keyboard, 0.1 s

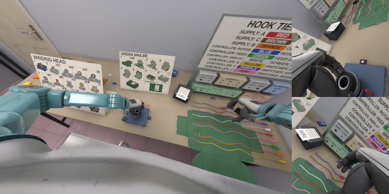R 435 446 216, 0 100 0, 24 0 97, 57, tips 15 11 124, 24 83 125, 6 83 125. L -60 588 301, 0 100 0, -80 -1 -60, 47, tips 16 -17 124, 24 -79 125, 6 -79 125. Base. Head 14 55. Camera 668, 0 82 58, 100 0 0

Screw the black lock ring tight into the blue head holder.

L> q12 thumb -1 -4 0 index 0 3 0 middle 0 6 0
